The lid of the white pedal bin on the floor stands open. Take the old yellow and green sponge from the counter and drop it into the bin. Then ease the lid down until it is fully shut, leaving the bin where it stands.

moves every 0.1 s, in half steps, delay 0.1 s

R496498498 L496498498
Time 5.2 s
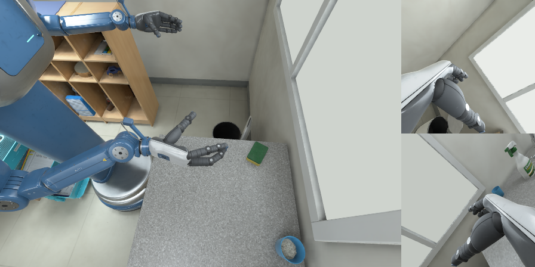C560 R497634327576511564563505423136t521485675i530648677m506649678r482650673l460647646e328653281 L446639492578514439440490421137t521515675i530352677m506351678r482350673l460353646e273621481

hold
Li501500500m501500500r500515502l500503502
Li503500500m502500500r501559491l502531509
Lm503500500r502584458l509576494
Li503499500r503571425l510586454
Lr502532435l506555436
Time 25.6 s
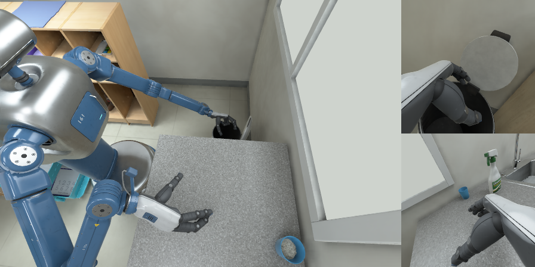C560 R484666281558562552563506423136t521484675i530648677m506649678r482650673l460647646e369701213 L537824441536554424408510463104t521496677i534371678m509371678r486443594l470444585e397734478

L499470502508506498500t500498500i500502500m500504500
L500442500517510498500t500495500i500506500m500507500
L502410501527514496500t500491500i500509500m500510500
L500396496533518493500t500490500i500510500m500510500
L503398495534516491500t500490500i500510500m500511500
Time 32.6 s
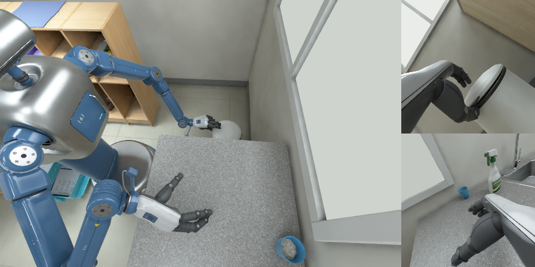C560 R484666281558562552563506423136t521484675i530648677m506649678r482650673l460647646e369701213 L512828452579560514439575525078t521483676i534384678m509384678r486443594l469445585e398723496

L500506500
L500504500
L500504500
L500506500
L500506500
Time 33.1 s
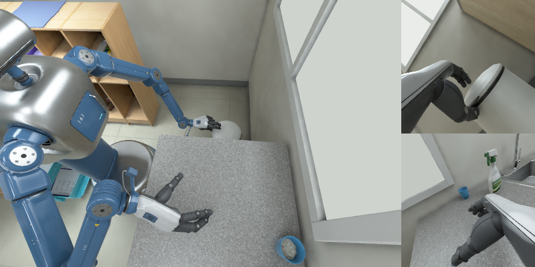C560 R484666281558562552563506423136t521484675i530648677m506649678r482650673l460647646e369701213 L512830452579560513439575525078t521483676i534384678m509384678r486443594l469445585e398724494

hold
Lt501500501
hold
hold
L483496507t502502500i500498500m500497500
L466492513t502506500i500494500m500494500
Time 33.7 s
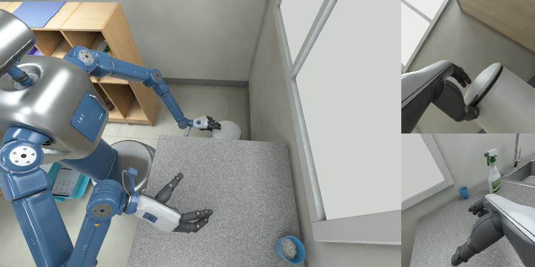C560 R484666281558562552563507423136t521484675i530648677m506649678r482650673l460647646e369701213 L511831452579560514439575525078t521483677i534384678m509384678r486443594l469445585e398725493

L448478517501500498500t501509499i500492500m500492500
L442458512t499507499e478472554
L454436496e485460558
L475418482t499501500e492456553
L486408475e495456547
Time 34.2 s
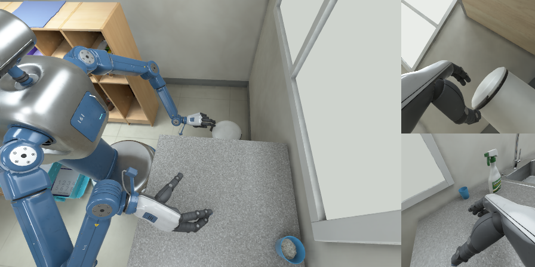C560 R484666281558562553563506423136t521484675i530648677m506649678r482650673l460647646e369701213 L499821454579560514439575525095t522492676i534376678m509376678r486443594l469445585e392718506

L487406473e495458543
L489412474e495462536
L490420476e497468528
L492438480e499476520
L494454486e501484512
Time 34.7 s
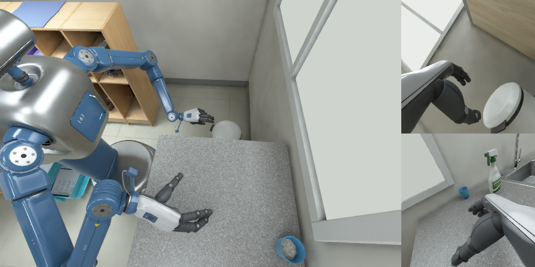C560 R484666281558562553563506423136t521484675i530648677m506649678r482650673l460647646e369701213 L496798447579560514438575525095t521492677i534376678m509376678r486443594l469445585e390707517

L497474494
L499490497
hold
hold
hold
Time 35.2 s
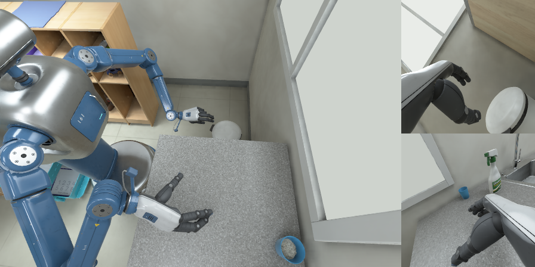C560 R484666281558562552563506423136t521484675i530648677m506649678r482650673l460647646e369701213 L495794446579560514439575526095t521492677i534376678m509376678r486443594l469445585e390704519

hold
hold
L498500499
hold
hold
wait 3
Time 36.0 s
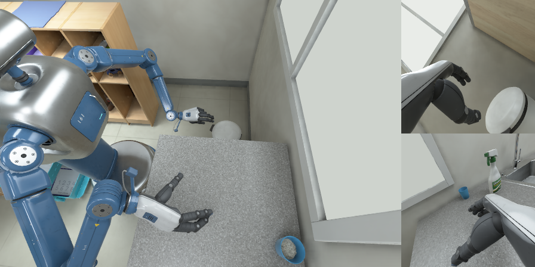C560 R484666281558562552563506423136t521484675i530648677m506649678r482650673l460647646e369701213 L495794445579560514439575526095t521492677i534376678m509376678r486443594l469445585e390705519

hold
hold
hold
hold
hold
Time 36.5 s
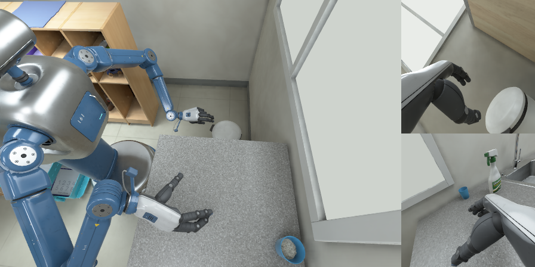C560 R484666281558562552563506423136t521484675i530648677m506649678r482650673l460647646e369701213 L495794445579560514439575526095t521492677i534376678m509376678r486443594l469445585e390705519

done
